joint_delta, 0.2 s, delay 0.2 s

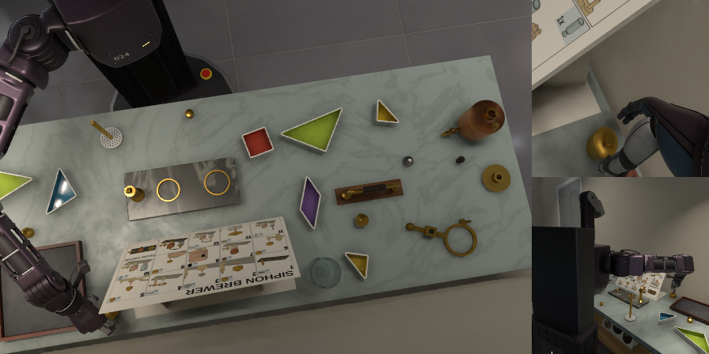R joints 91 56 -115 65 104 -32 -5, 607 -374 63, 0 0 -100, 99 17 0, 62, tips 13 2 105, 20 77 105, 5 76 105, -8 34 56, -18 33 50. Torso joints 629. Base. Camera 694 30 1266, -15 9 -98, 49 87 0

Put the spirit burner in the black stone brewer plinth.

R435482528458527530452501t500501500i500500500m500500500r500500500l499500500 B500500500
